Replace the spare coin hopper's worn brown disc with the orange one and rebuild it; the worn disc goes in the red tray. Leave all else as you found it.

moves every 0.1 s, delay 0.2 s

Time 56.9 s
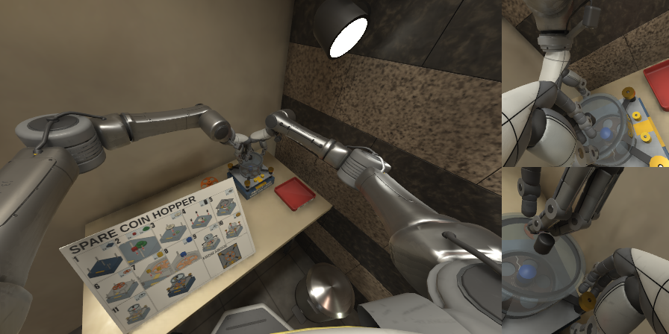C544 R506636409499600501404499528041t514524634i525580635m506584636r489578631e581586334 L493620385500600499440499420010t516463634i525438635m506436635r489436631e408551317 E490544

R500501537 Li500499501
R526500525i500501500m501500500
R537500501t501508499m500501500 Lt500496500i500501500m500501500
R524500475t500502500 Lt501489497i499504498m500503499
R500499459 Lt501485495i499506497m500504498
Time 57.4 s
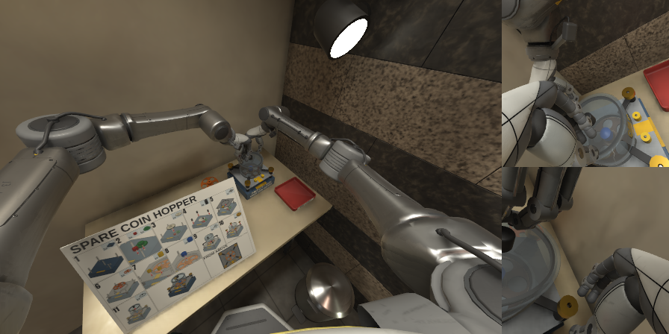C544 R506636419500600500404500528038t514523634i525577635m507577635r489578631e569582338 L493620385501600500440500420010t516463634i525438635m506436635r489436631e409551317 E490544

R483501469e514509493 Lt501489497i499504499m500502499
R481502492t500499500i500493499m501492499 Lt499505502i501496502m500497501
R489500512i500499500m500494499 Lt498510504i501493503
R499497519m500498500 Lt498511504i502492503m500495503
R504497515m500500501 Lt498512504i502491503
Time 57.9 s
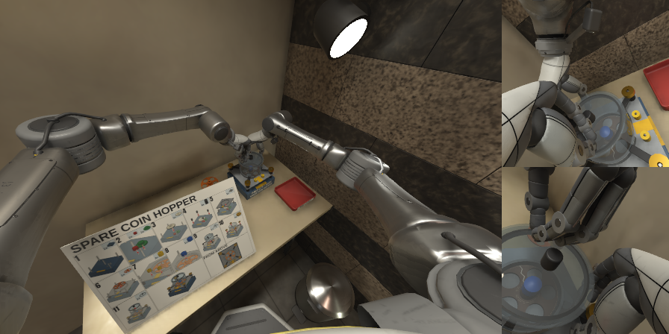C544 R503636410500600500404500528037t514524634i525577635m506577635r489578631e579586335 L493621385500600500440500420000t518455632i524442634m506439634r489436631e408552317 E490544

Rm500501500 Lt498513503i502491502m500496502
Lt497514503i501491502
Lt497515503m501495502
Lt497515503i501492502
Lt497516503
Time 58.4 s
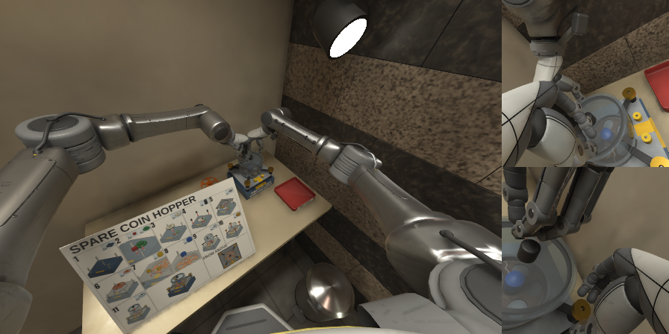C544 R504635414499600500404499528038t514524634i525577635m506578635r489578631e576584336 L493621385501600501440501420004t517458633i525437635m507437635r489436631e408551317 E490544

R499500500 Lt497517503
R498500500 Lt497518504i501492503
Lt497519504m500495503
hold
Lt497517503m500496502
hold
Lm500497501
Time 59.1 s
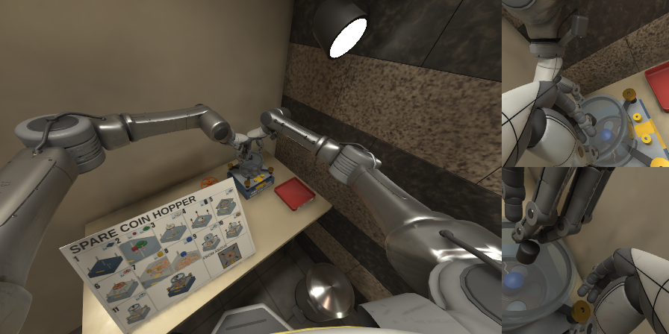C544 R504635414499600500404499528038t514524634i525577635m506578635r489578631e576584336 L493620385501600501440501420012t516463635i525435636m507435636r489436631e408551317 E490544

Lt498513502i501496501m500498501
Lt500501500i501497501
Rt500502500i500497500m500497500r500497500 Lt502489498i501497501m500499501
Rt501504500i500495500m500495500r500495500 Lt502487498
Ri500495500 Lt502489498
